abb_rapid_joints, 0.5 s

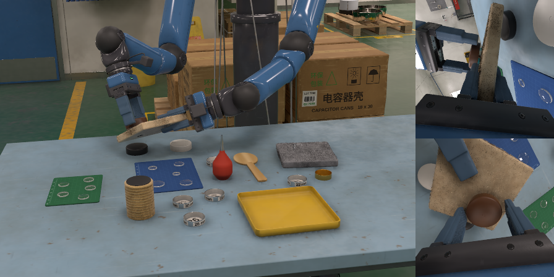R joints 24 16 101 25 -102 84, 557 -325 903, 36 30 -88, 93 -22 30, 69. L joints -29 29 55 75 -53 -19, 562 -248 894, 13 -95 -28, 36 31 -88, 23. Torso joints 667. Base. Camera 2040 -29 1372, -94 -7 -33, -6 100 -3
T_ROB_R: MoveAbsJ [23.9,15.6,101.1,25.5,-102.3,84.5], vmax, fine, tool0;
T_ROB_R: g_MoveTo 69.0;
T_ROB_L: MoveAbsJ [-29.0,28.5,55.0,74.7,-52.8,-19.5], vmax, fine, tool0;
T_ROB_L: g_MoveTo 23.1;
Set_torso [666.6];
Set_base [0.0,0.0,0.0];

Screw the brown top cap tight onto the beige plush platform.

T_ROB_R: MoveAbsJ [24.0,15.4,101.2,25.6,-102.1,21.2], vmax, fine, tool0;
T_ROB_L: MoveAbsJ [-29.0,28.4,55.1,75.1,-52.8,-19.7], vmax, fine, tool0;
T_ROB_L: g_MoveTo 0.0;
Set_base [0.1,0.0,0.0];
